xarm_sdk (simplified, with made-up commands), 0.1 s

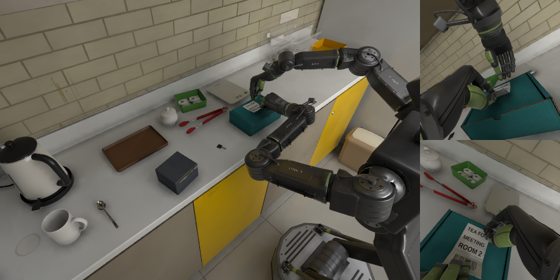R 656 -32 109, -7 28 -96, 100 -2 -8, 0, tips 15 43 124, 21 52 125, 4 50 125, -12 51 122, -28 53 110. L 577 -10 105, 67 -3 -74, -74 -12 -66, 0, tips 15 -38 124, 17 -49 125, 6 -44 68, -10 -41 61, -21 -40 55. Base. Camera 44 732 747, 57 -44 -69, -64 -77 -3
right.set_servo_cartesian([656.3, -32.4, 108.9, -175.2, -16.4, 87.7])
right.set_gripper_position(0)
right.move_thumb(14.6, 42.6, 123.6)
right.move_index(21.4, 52.5, 125.5)
right.move_middle(3.7, 49.6, 124.8)
right.move_ring(-12.3, 51.0, 121.7)
right.move_little(-27.9, 53.3, 109.7)
left.set_servo_cartesian([577.2, -9.9, 105.1, -138.4, -5.7, -86.0])
left.set_gripper_position(0)
left.move_thumb(14.8, -37.8, 124.0)
left.move_index(16.9, -49.1, 124.9)
left.move_middle(6.3, -43.8, 68.5)
left.move_ring(-9.7, -41.0, 60.7)
left.move_little(-21.4, -40.2, 54.8)
base.move(0.0, 0.0, 0.0)

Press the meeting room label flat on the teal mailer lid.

right.set_servo_cartesian([658.0, -9.7, 101.1, -175.2, -16.3, 87.2])
right.move_thumb(15.1, 45.6, 123.0)
right.move_index(20.8, 50.5, 124.7)
right.move_middle(3.8, 48.9, 125.0)
right.move_ring(-12.3, 51.2, 121.7)
right.move_little(-27.8, 53.7, 109.7)
left.set_servo_cartesian([577.4, -9.3, 104.9, -138.5, -5.8, -86.0])
left.set_gripper_position(2)
left.move_thumb(16.8, -55.5, 117.1)
left.move_index(19.9, -32.6, 117.9)
left.move_middle(6.3, -43.7, 66.0)
left.move_ring(-9.7, -42.1, 58.1)
left.move_little(-21.4, -40.7, 53.4)
